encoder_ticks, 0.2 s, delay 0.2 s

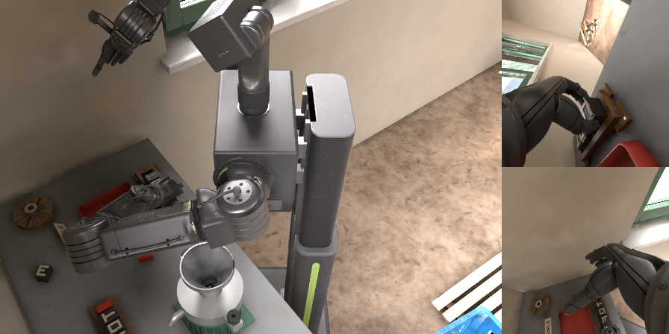R joints -6 147 37 131 -75 74 -8, 430 -209 458, 62 23 -75, 3 -96 -26, 81, tips 13 -10 103, 18 89 104, 3 90 105, -11 90 102, -24 88 86. L joints 80 11 -126 103 -45 10 66, 306 -125 47, 23 -49 -84, 81 57 -11, 35, tips 13 -15 104, 20 -62 105, 6 -62 105, -9 -35 47, -18 -35 43. Torso joints 729. Base. Camera 48 771 1170, 1 -67 -74, -100 -1 0
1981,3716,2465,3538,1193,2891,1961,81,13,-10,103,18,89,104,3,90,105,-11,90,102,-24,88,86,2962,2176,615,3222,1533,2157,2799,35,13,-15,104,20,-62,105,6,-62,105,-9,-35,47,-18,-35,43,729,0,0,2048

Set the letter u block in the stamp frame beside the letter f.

1981,3717,2466,3538,1193,2891,1961,81,13,-10,103,18,89,104,3,90,105,-11,90,102,-24,88,86,3059,2087,516,3251,1552,2052,2860,20,14,-33,100,19,-52,103,5,-53,102,-9,-35,47,-18,-35,42,729,0,0,2048
